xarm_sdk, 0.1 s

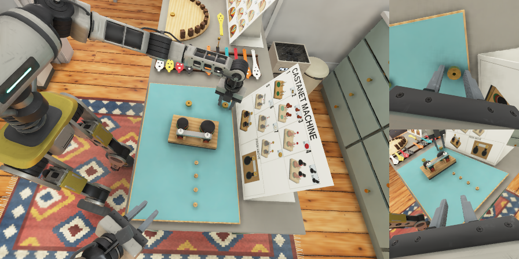R 446 -147 151, 28 77 -57, 94 -34 0, 29. L 574 363 27, 0 0 -100, 99 -12 0, 41. Base. Camera 538 -186 745, -7 47 -88, 95 29 8
right.set_servo_cartesian([446.3, -146.7, 151.5, -180.0, -55.0, 70.0])
right.set_gripper_position(223)
left.set_servo_cartesian([573.8, 362.8, 27.0, -179.8, -0.2, 82.9])
left.set_gripper_position(316)
base.move(0.0, 0.0, 0.0)

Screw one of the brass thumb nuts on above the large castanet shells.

right.set_servo_cartesian([446.3, -146.8, 151.5, -180.0, -55.0, 69.9])
left.set_servo_cartesian([573.8, 362.9, 26.8, -179.8, -0.1, 82.7])
left.set_gripper_position(130)
